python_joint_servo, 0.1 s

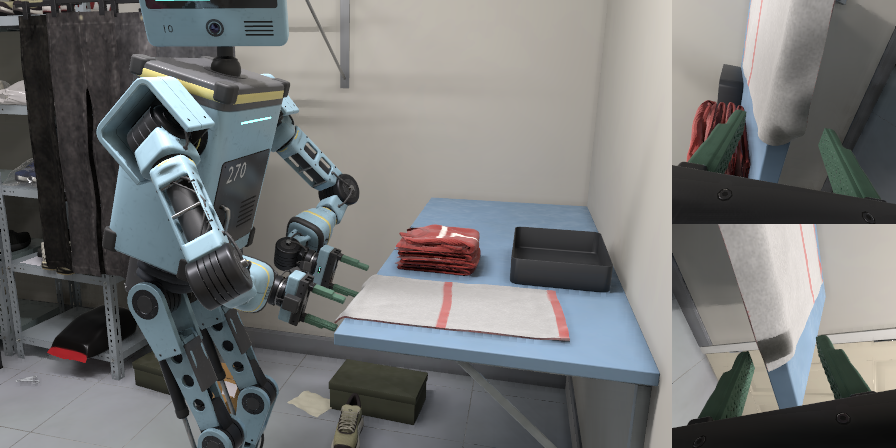R joints 59 30 -116 117 -42 -100 20, 360 -111 827, 96 2 -27, 27 0 96, 60. L joints 55 34 -115 117 -46 -100 22, 349 139 817, 96 2 -27, -27 -1 -96, 70. Torso joints 482. Base. Camera 742 -1347 1361, -29 93 -25, 96 29 0
right.servo_j([1.025, 0.523, -2.022, 2.034, -0.737, -1.742, 0.350])
right.gripper.move(0.060)
left.servo_j([0.965, 0.590, -2.005, 2.037, -0.799, -1.738, 0.377])
left.gripper.move(0.070)
torso.move(0.482)
base.move(0.000, 0.000, 0.000)

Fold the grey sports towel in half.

right.servo_j([1.029, 0.524, -2.018, 2.030, -0.732, -1.734, 0.351])
left.servo_j([0.971, 0.600, -2.002, 2.035, -0.795, -1.725, 0.383])
